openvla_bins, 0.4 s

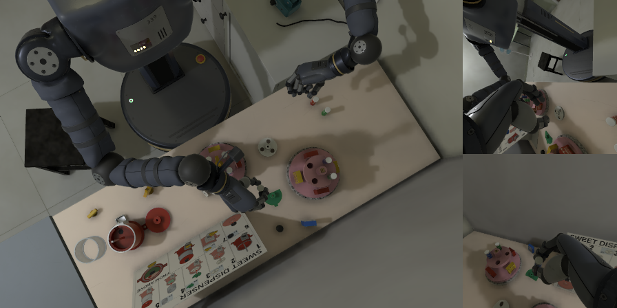R 76 91 944, 50 -15 85, 48 86 -14, 10, tips 15 34 124, 24 58 125, 6 61 125, -10 43 56, -22 42 51. L 207 -179 1030, -11 57 81, 97 24 -4, 30, tips 15 -24 124, 24 -69 125, 6 -69 125, -10 -40 66, -21 -39 60. Camera 1201, 0 -13 -99

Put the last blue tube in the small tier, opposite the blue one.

196 118 158 127 128 121 0 128 128 128 128 128 128 128 128 128 128 128 128 128 128 128 128 128 128 128 128 128 80 128 128 128 128 128 128 128 128 128 128 128 128 128 128 128
